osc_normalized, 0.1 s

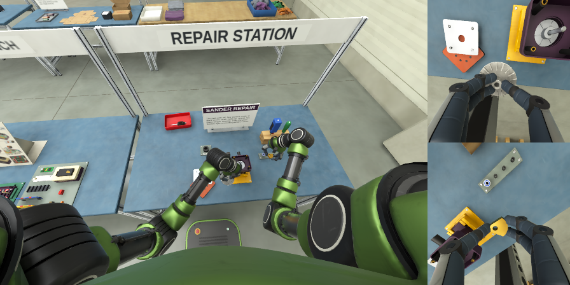R 471 -354 174, -1 -2 -100, -56 -83 2, 21, tips 0 -21 145, 12 18 146, -12 17 146. L 359 -101 176, 0 5 -100, 2 -100 -5, 7, tips 0 12 145, 12 -12 146, -12 -13 146. Base. Head -4 58. Camera 101 -6 944, 53 -4 -85, -7 -100 0

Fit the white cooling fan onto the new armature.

[0.002, -0.003, -0.002, 0.000, 0.000, 0.000, 0.90, 0.000, 0.000, 0.000, 0.000, 0.000, 0.000, 0.000, 0.000, 0.000, 0.074, -0.085, 0.004, 0.000, 0.000, 0.000, 1.00, 0.000, 0.000, 0.000, 0.000, 0.000, 0.000, 0.000, 0.000, 0.000, 0.000, 0.000, 0.000, 0.000, 0.000]
